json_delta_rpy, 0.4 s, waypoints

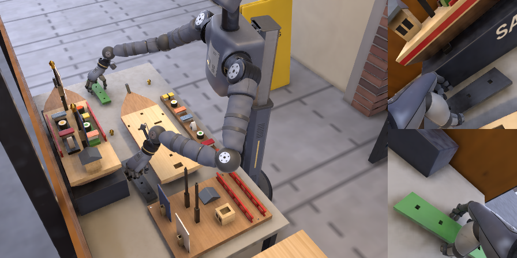R 640 -460 3, 0 0 -100, 97 26 0, 62, tips 15 8 124, 24 86 126, 6 85 125, -10 40 66, -21 39 60. L 531 250 25, 0 0 -100, -96 -27 0, 39, tips 15 -9 125, 15 -84 126, 7 -43 74, -10 -41 66, -22 -39 60. Base. Camera 564 1299 1205, -19 -72 -67, -96 27 -1

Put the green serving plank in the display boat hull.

{"right": {"position": {"x": 0.1, "y": -0.1, "z": -0.2}, "grip": 0.52, "thumb": {"thumb_x": 0.1, "thumb_y": 6.6, "thumb_z": 0.0}, "index": {"index_x": 0.0, "index_y": -6.1, "index_z": 0.0}, "middle": {"middle_x": 0.0, "middle_y": -7.9, "middle_z": 0.0}, "ring": {"ring_x": 0.0, "ring_y": 0.0, "ring_z": -0.5}, "little": {"little_x": 0.2, "little_y": -0.1, "little_z": 0.0}}, "left": {"position": {"x": -0.1, "y": -0.4, "z": -0.1}, "rotation": {"roll": 0.0, "pitch": 0.0, "yaw": -0.1}, "thumb": {"thumb_x": 0.1, "thumb_y": 0.8, "thumb_z": 0.0}, "index": {"index_x": 0.0, "index_y": -0.2, "index_z": 0.0}, "middle": {"middle_x": 0.0, "middle_y": 0.0, "middle_z": -0.4}, "ring": {"ring_x": 0.0, "ring_y": -0.1, "ring_z": -0.5}, "little": {"little_x": 0.3, "little_y": -0.2, "little_z": -0.3}}, "base": {"forward": -0.1, "left": 0.0, "turn_left": 0.0}}
